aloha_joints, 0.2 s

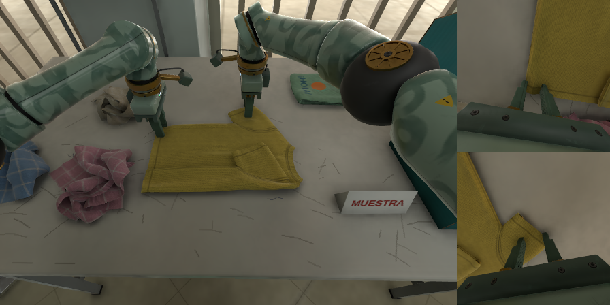R joints 109 -7 -119 29 -91 94 -87, 682 -54 14, 1 0 -100, 100 0 1, 35. L joints 87 29 -68 82 114 -123 1, 604 175 14, 1 0 -100, -100 1 -1, 27. Torso joints 187. Base. Head 0 52. Camera 211 0 412, 62 0 -79, 0 -100 0
[1.523, 0.507, -1.191, 1.429, 1.997, -2.150, 0.010, 0.24, 1.896, -0.114, -2.083, 0.500, -1.586, 1.643, -1.512, 0.32, 0.187, 0.000, 0.000, 0.000, 0.000, 0.907]

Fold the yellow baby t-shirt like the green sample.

[1.518, 0.508, -1.191, 1.430, 1.990, -2.145, 0.007, 0.22, 1.895, -0.109, -2.082, 0.514, -1.587, 1.635, -1.501, 0.27, 0.187, 0.000, 0.000, 0.000, 0.000, 0.907]
